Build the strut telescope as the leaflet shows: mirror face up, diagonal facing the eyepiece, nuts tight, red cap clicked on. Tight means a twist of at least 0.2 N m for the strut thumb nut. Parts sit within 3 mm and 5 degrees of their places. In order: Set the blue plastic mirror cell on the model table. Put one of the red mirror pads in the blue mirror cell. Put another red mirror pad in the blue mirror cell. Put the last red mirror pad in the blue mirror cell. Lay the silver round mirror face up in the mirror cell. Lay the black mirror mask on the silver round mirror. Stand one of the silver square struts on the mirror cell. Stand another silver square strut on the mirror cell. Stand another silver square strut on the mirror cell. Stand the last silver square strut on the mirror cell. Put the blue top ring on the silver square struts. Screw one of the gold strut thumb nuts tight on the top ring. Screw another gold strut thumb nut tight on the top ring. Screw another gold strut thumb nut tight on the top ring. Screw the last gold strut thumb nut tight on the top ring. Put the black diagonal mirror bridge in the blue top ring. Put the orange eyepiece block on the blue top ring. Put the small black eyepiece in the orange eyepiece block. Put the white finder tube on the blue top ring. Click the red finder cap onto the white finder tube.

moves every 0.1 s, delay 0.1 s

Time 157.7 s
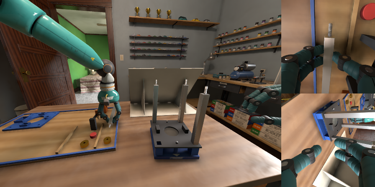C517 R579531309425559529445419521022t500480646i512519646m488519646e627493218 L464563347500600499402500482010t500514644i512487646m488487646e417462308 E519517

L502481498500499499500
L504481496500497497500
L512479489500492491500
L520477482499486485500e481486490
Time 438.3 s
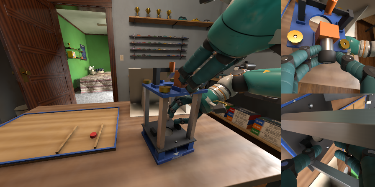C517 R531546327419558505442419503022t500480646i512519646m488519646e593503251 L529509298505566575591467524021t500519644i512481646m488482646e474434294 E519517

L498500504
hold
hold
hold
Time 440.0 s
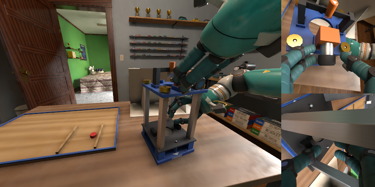C517 R531546327419558505442419503022t500480645i512519646m488519646e593503251 L528509300505567574591467524042t500530645i512470647m488471647e472434295 E519517

L503499486e510496492
L507498481
L509497480
L511497486
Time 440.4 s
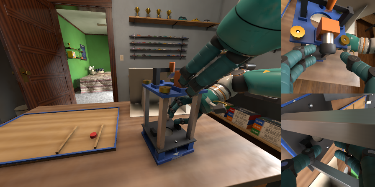C517 R533546329419558503442419502022t500480646i512519646m488519646e595503254 L532509296504567575591467525042t500530645i512471647m488471647e478434293 E519517

L516496497
L517496505
L513496508
L507497509
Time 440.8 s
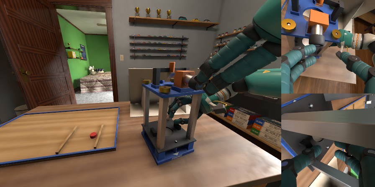C517 R533546329419558503442419502022t500480645i512519646m488519646e595503254 L538507295503567575591467525043t500530645i512471647m488471647e482434290 E519517

L501499509
L497501509
L497501509
L498500507
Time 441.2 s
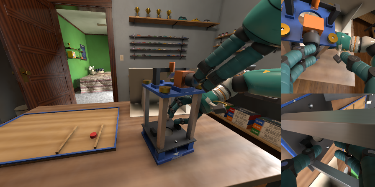C517 R533546329419558503442419502022t500480645i512519646m488519646e595503254 L539507298503567575591467525042t500530645i512471647m488471647e481434291 E519517

hold
hold
hold
L501494496
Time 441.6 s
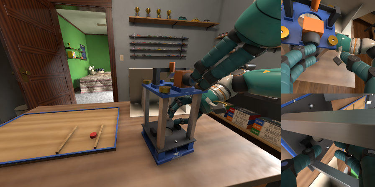C517 R533546329419558503442419502022t500480645i512519646m488519646e595503254 L538507300503567575591467525042t500530645i512471647m488471647e480434292 E519517

L501487492t500497500i500504500m500504500
L497483492t500496500i500505500m500505500
L490480495499500501500t500496500m500505500
L477475499497500501500m500502500
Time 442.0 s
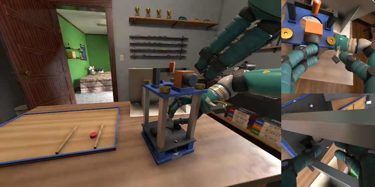C517 R533546329419558503442419502022t500480645i512519646m488519646e595503254 L537501297503567574591467525036t500527645i512474647m488474647e479431291 E519517

L465475502495500500500t500489497i500508498m500508498
L455489505493500500500t500498500i500502500m500502500
L450505506492500501500t500492498i500507498m500507498e450497516
L449515509492500502500t500504502i500497501m500497501e448503516
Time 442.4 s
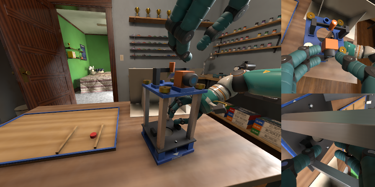C517 R533546329419558503442419502022t500480645i512519646m488519646e595503254 L521494298504573569591470527025t500521644i512479646m488479646e463426295 E519517

L451517513492500502500e446510515
Rt500497501 L454518520492500501500e442514512
L457520527491500501500e439517508
L459520531491500501500e438519503
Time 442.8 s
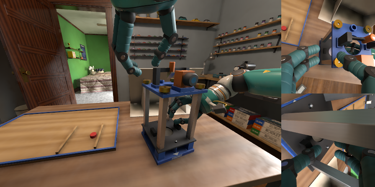C517 R531546327419558505442419503022t500480646i512519646m488519646e593503251 L498502303504580559592474529030t500524646i512477647m488477647e437429300 E519517

L459518530492500501500e441517496
L456516526493500501500
L453513523494501501500
L450513520494501501500
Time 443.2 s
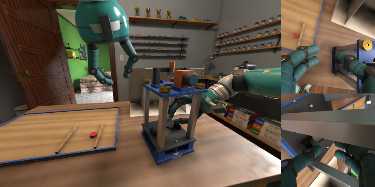C517 R531546327419558505442419503022t500480646i512519646m488519646e593503251 L480509315503587549593479531031t500524646i512477647m488477647e411436299 E519517

L450512517495500500500
L450512514495500500500
L448513510494500501500
L448513503494500501500
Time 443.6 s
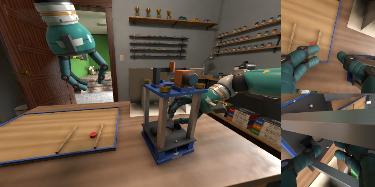C517 R531546327419558505442419503022t500480646i512519646m488519646e593503251 L458515321503591542593482532031t500524646i512477647m488477647e387443288 E519517

L448512497495500501500
L448512492495500501500
L448512489495500500500
L449513487494500500500
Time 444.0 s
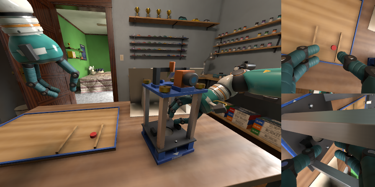C517 R531546327419558505442419503022t500480646i512519646m488519646e593503251 L435520319502594534593486533031t500524646i512477647m488477647e371447270 E519517

L450513486494500501500
L451514483494501501500e484508455
L452516480493501501500
L453516479492500501500
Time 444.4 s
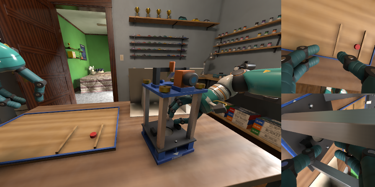C517 R531546327419558505442419503022t500480646i512519646m488519646e593503251 L414526312502597526594489534031t500524646i512477647m488477647e361449249 E519517

Rt500497500 L453517480492500501500
L452517485493501501500e497502474
L450517490492501501500e498503483
L449517497492500501500e500501495
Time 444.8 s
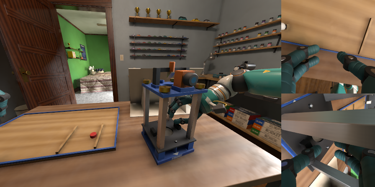C517 R531546327419558505442419503023t500479645i512519646m488519646e593503251 L393533305501599515594494534031t500524646i512477647m488477647e359451235 E519517

L448518501492500501500e500500504
Rt500498501 L451516504493501501500
L453514504494501501500
Rt500499501 L461512503496500501500
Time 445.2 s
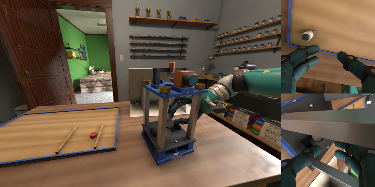C517 R533546329419558503442419502023t500479645i512519646m488519646e595503254 L373541304501600504594498535031t500524646i512477647m488477647e362451234 E519517

L471508502497500501500
L484505501
hold
L499500500500500500500
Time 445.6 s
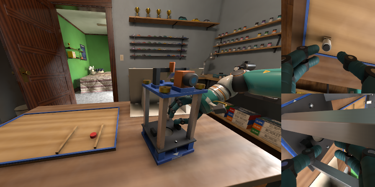C517 R533546329419558503442419502022t500480645i512519646m488519646e595503254 L362544305500600500594500535031t500524646i512477647m488477647e362451239 E519517

hold
hold
L501510500
L500519500e500504508
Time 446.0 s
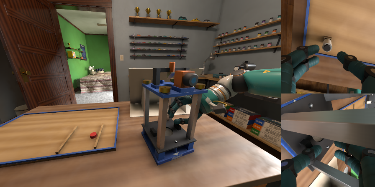C517 R533546329419558503442419502022t500480645i512519646m488519646e595503254 L362545305500600500594500535031t500524646i512477647m488477647e362451239 E519517

L499520500e501503510
L500518501e502499512
L500517500e503497514
L500515500e504495514
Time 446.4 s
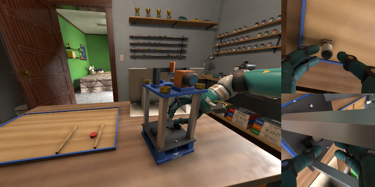C517 R531546327419558505442419503022t500480646i512519646m488519646e593503251 L360553306500600499594500534031t500524646i512477647m488477647e360451244 E519517

L500510500e503497509
Le501500502
hold
hold
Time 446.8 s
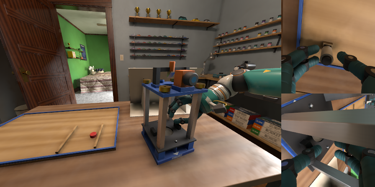C517 R531546327419558505442419503022t500480645i512519646m488519646e593503251 L360556306500600500594500534031t500524646i512477647m488477647e361450248 E519517

hold
Lt500495500i500504500m500504500
Li500505500m500505500
Lt500495500i500505500m500505500
Lt500495500i500505500m500505500
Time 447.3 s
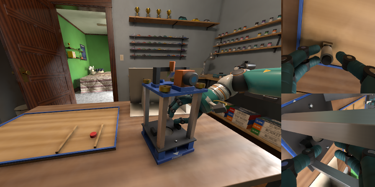C517 R531546327419558505442419503022t500480645i512519646m488519646e593503251 L360556306500600500594500534025t500521646i512479647m488479647e361450248 E519517

Lt500495500i500505500m500505500
Rt500497501 Lt500495500i500505500m500505500
Lt500497500i500505500m500505500
Lt500495498i500503499m500504499
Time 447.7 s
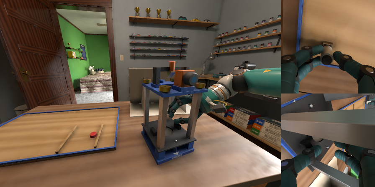C517 R531546327419558505442419503022t500480646i512519646m488519646e593503251 L360556306500600500594500534015t500516646i512485647m488484647e361450248 E519517

Lt500485493i500510495m500511495
Lt500476488i500517492m500518492
Lt500474486i500519491m500520491
Li500519492
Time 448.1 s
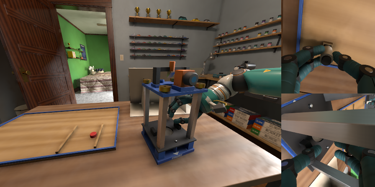C517 R531546327419558505442419503022t500480646i512519646m488519646e593503251 L360556306500600500594500534011t500514645i512486646m488486646e361450248 E519517

Lm500520491
hold
hold
L500493500
L501485500
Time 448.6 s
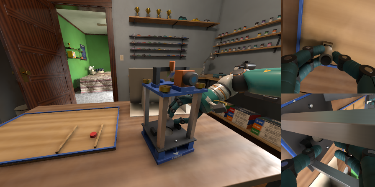C517 R531546327419558505442419503022t500480646i512519646m488519646e593503251 L360556306500600500594500534011t500513645i512486646m488486646e361450248 E519517

L502481501
L506482501
L518482503
L531481506
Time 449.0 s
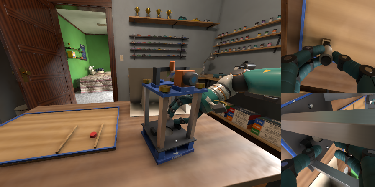C517 R531546327419558505442419503022t500480646i512519646m488519646e593503251 L361549306500600500594500534011t500513645i512486646m488486646e360449244 E519517

Rt500498500 L541478508
L547476509e500502505
L549476509
L549477509
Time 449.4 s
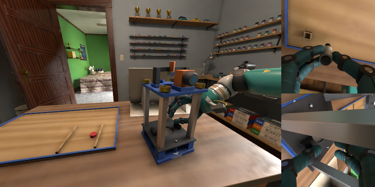C517 R531546327419558505442419503022t500480645i512519646m488519646e593502251 L380538309500600500594500534011t500513645i512486646m488486646e361448245 E519517

L550479509
L551479510
L552481510499500500500
L552481510
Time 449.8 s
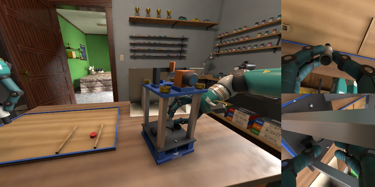C517 R531546327419558505442419503022t500480645i512519646m488519646e593503251 L399530313500600500594500534011t500513645i512486646m488486646e362448252 E519517

L551481510500501501500
L551481509
Rt500498501 L551481509
L551481510e526494537
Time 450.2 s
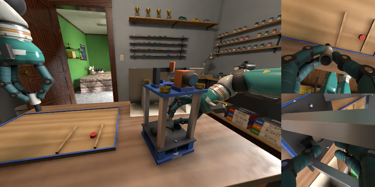C517 R531546327419558505442419503022t500480645i512519646m488519646e593503251 L422522316498600499595502533011t500513645i512486646m488486646e369448267 E519517

L551481510t500477488i500520491m500521490e530491536
L551481509
L550482509
L550481510
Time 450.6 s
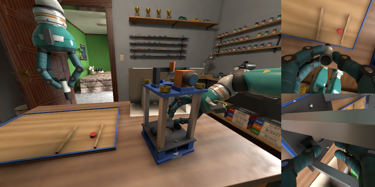C517 R531546327419558505442419503022t500480645i512519646m488519646e593503251 L444513320498600499594502533011t500514645i512486646m488486646e381444283 E519517

L550481510
L552481510500501500500e545489526
L552481509
L551481509500500500500
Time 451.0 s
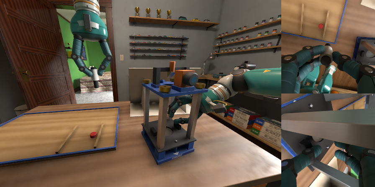C517 R531546327419558505442419503022t500480645i512519646m488519646e593503251 L466505325498600499595502532011t500514645i512486646m488486646e399441296 E519517

L551482510
L552485510500500500500
L553491510
L553496510
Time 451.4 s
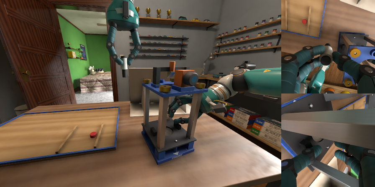C517 R531546327419558505442419503022t500480645i512519646m488519646e593503251 L489497329497600498595503532011t500514645i512486646m488486646e420438303 E519517

L551501509500501500500
L547504508e551504501
L538506507
Rt500497501 L528504506501500500500
